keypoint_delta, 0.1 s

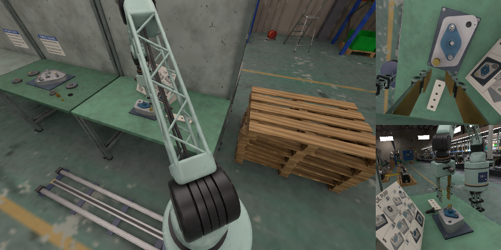R -260 729 948, 14 98 -12, 22 8 97, 48. Base. Camera 859, 0 72 70, 100 0 0

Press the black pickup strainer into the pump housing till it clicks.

R503508504559488500513495511 B500500500
